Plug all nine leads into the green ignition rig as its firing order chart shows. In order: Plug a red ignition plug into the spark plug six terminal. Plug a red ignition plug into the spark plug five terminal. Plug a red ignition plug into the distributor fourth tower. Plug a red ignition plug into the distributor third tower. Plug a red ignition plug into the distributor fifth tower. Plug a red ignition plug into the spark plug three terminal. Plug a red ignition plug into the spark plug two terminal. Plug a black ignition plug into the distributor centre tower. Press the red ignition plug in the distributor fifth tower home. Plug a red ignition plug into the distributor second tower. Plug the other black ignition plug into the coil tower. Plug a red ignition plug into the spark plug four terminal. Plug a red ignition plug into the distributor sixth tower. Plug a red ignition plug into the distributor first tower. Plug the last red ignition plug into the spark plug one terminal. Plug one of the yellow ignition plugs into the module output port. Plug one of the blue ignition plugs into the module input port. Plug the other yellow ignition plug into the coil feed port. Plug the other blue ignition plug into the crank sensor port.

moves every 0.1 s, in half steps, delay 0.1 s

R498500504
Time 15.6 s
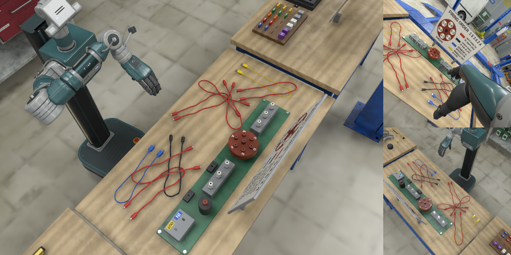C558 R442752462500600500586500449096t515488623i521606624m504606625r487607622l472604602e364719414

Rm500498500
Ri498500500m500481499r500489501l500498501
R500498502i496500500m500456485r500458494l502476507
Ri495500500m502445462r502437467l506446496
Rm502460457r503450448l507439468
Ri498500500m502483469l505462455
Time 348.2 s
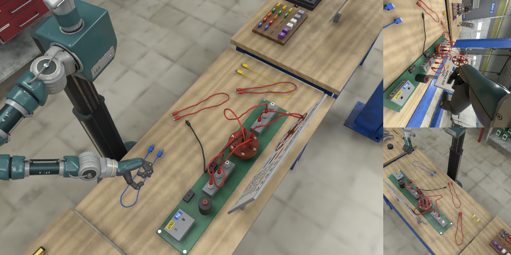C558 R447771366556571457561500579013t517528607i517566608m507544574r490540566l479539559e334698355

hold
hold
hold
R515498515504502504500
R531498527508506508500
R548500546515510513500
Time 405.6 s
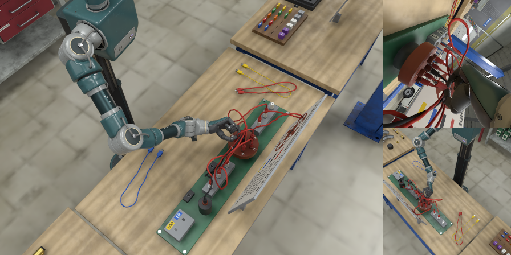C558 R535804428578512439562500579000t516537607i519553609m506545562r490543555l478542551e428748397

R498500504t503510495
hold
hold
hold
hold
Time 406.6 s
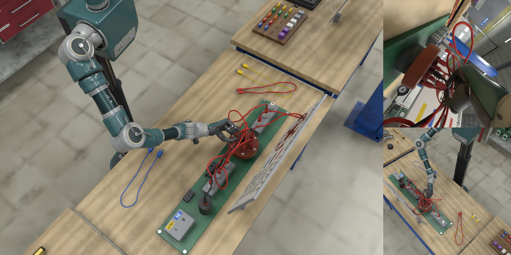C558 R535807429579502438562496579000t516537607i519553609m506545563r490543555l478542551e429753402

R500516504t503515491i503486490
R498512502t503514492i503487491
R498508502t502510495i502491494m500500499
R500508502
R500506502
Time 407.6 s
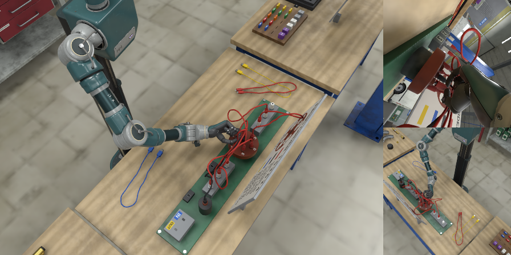C558 R535811429579500438561496579000t516537607i520554609m506545563r490543555l478542551e430755405

R494506500502500500500i503482487
R490510500504500498500
R490516500506500498500
R492520500504500498500
R492524500502500498500
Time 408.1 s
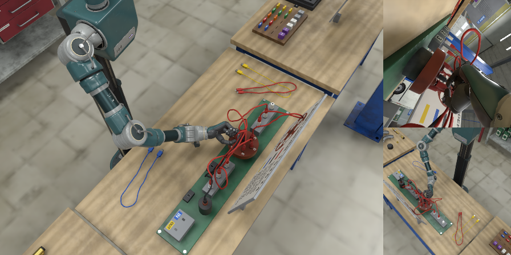C558 R534812428579500438561492579000t515537607i519554609m506545563r490543555l478542551e430756406

R492526502502500500500
R494522502
hold
hold
hold
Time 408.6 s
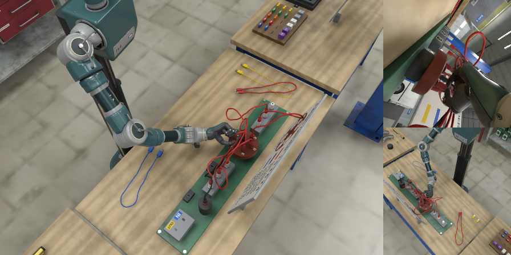C558 R534813428579499438561490578000t514537606i519554609m506545563r490543555l478542551e430757407

hold
R498508502498500504500
R498500502496500506500
R500496504496500506500
R500494504496500502500
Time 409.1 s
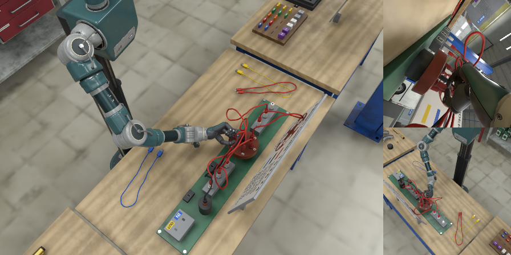C558 R534813429579501438562493579000t515537607i519553609m506545563r490543555l478542551e429756406

R500494504
R500494504498500500500t504518489i503483488
Rt504519488i504483487
Ri504482487
R498496502r500500501
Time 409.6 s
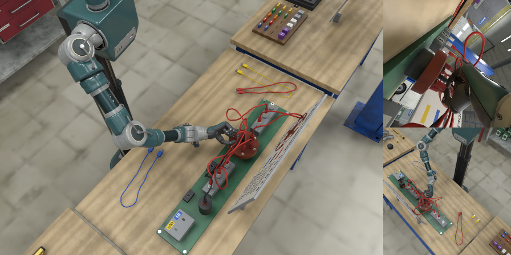C558 R534812429579501438562494579000t516537607i519553609m506545563r490543555l478542551e429756405

Rt503513492i502489491m500500502r500499502l500499501
R500498502t502501498i500502497m500499504r500499503l501498506
Rt501492501i498512499m500497509r500498508l500499505
R498500504t500491501i497513500m500498508r500499505l501499507
R494498504t500490502m500499504
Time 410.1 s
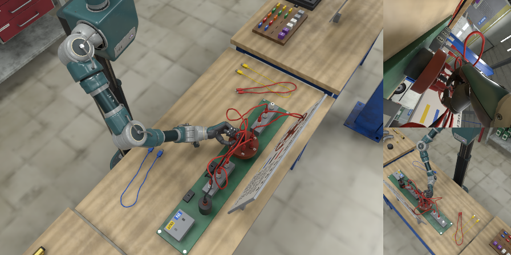C558 R534812429579500438561494579007t517531607i518563607m506543571r490541562l478540557e429756405

R488494505t500495499i499503500m500500502r500500502l501499503
R480486509t500499499m500501502
R473476515i500499500r500500502e487488477
R471460519t500501500r500500502
R473446521502500502500
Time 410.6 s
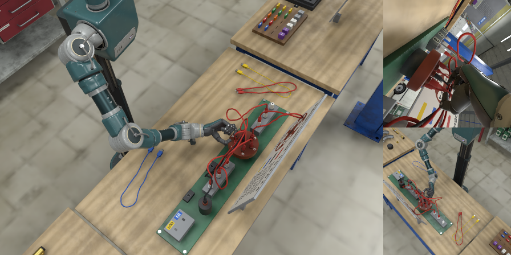C558 R529807431579501438561494579013t517527606i517566608m506543574r490541565l479539560e426753400

R469444527511500512500r500499501
R463446532517498521500
R461452532519498527500
R465460530519498527500e488464467
R469466529519498527500
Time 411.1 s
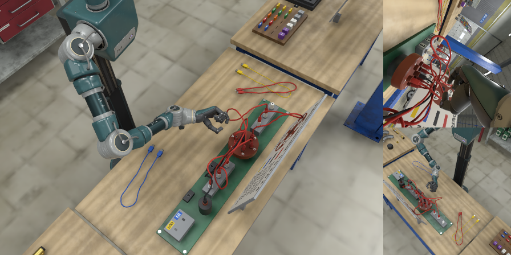C558 R519794438577524441562494579012t517528606i517566608m506544574r490540566l479539560e419746390

R473470527517498529500
R473474523517498529500
R473476521519500529500
R475480521519500529500
R477484521517500527500
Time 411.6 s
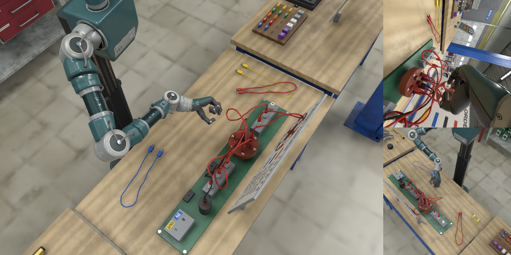C558 R513789444569551448561497579012t517528606i517566608m506544574r490540566l479539560e420738385

R481490519515500525500e517462487
R485494515513500523500
R490496510511500518500
R494498506506500510500
R496498504502500504500
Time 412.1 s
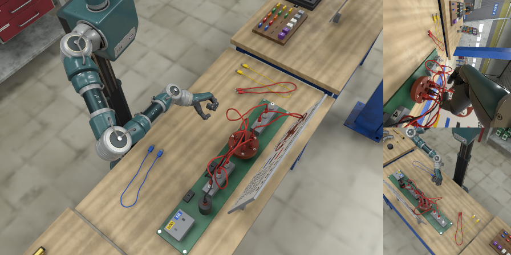C558 R508788448557570456561500579012t517528606i517566608m506544574r490540566l479539560e424729382

hold
hold
hold
B501502500
B504510500
B508521500
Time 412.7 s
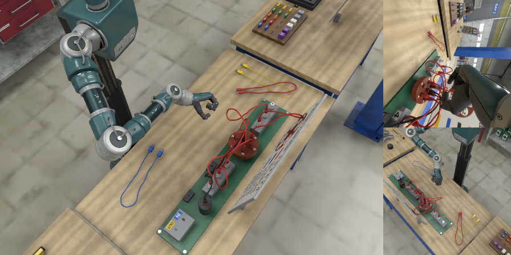C558 R508787448556570457561500579012t517528606i517566608m506544574r490540566l479539560e425729383

R504502508500500502500 B513532501
B516542501
B519550501
B522556500
R496498500 B523559500
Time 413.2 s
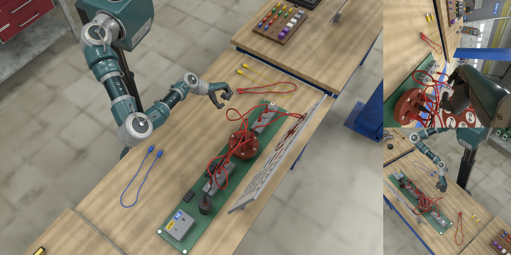C558 R526788463556571457561500579012t517528606i517566608m506544574r490540566l479539560e440729395

B524561501
B524561501
B523558501
B521554500
B518548500
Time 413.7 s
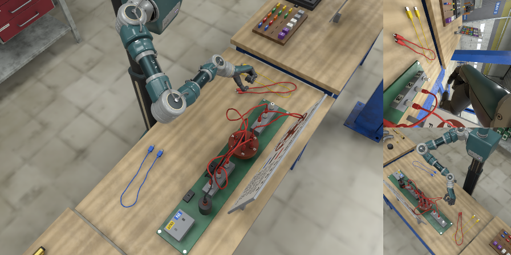C558 R556788486556571457561500579012t517528606i517566608m506544574r490540566l479539560e472729420

B515540500
B512530501
B508519501
B503509500
hold
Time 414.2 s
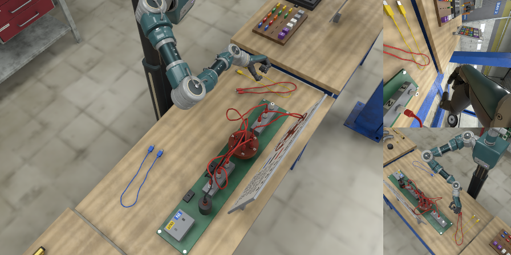C558 R568788497556571457561500579012t517528606i517566608m506544574r490540566l479539560e484729430

hold
hold
hold
hold
hold
